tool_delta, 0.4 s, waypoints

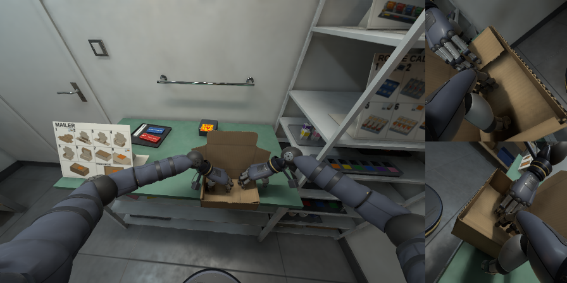R 187 586 348, -1 100 0, -100 -1 6, 81, tips 15 4 124, 21 94 125, 4 106 125, -13 96 121, -28 97 106. L 33 624 354, 1 100 1, -100 1 7, 63, tips 16 -8 124, 21 -85 126, 4 -85 125, -12 -86 122, -27 -88 109. Base. Head 5 42. Camera 1441, 0 66 75, 100 0 0

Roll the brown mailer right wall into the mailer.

R496504504500500500495t500504501i499498501m500494500r500499500l500499501 L501503512501501500498t499499500i500503500m500501500r500500500l500500500 B500500500
